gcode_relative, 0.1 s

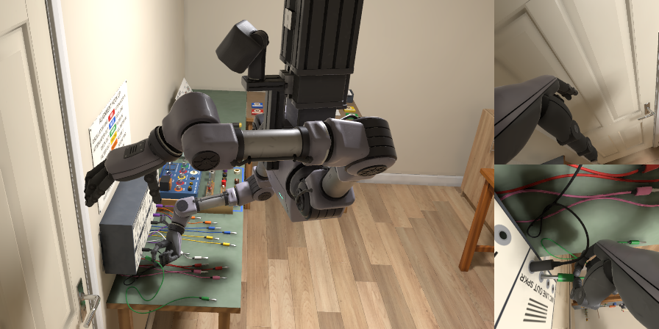R 444 -281 933, 78 62 -7, -28 26 -92, 0, tips 15 39 108, 21 54 109, 5 45 66, -12 42 59, -27 39 54. L 503 367 1621, 13 -18 -98, -98 15 -16, 96, tips 15 12 123, 26 -105 124, 5 -106 125, -16 -106 122, -40 -102 103. Base. Camera 481 1174 2103, -22 -86 -47, -97 23 4

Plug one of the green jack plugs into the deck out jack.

T1 G91 G1 X-0.5 Y-6.3 Z0.6 A0.7 B0.6 C0.9 S0.0
